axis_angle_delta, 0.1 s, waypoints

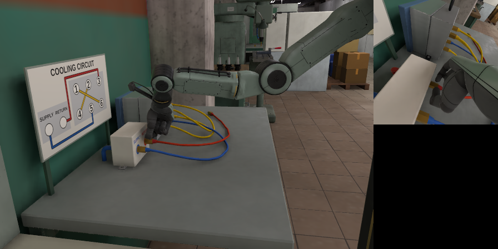R 326 693 898, -5 35 -94, 87 -44 -21, 8, tips 19 38 127, 23 76 131, 8 54 76, -14 51 68. Base. Camera -711 792 1277, 93 -21 -30, -23 -97 -3

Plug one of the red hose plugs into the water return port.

position: -0.3 -1.0 2.9; rotation: 0.21 -0.92 0.33 0.4; gripper: 2.1; thumb: 0.2 -1.0 0.0; index: -0.1 1.1 -0.2; middle: 0.0 -0.1 0.7; ring: 0.0 -0.3 0.8
base: 0.0 0.0 0.0
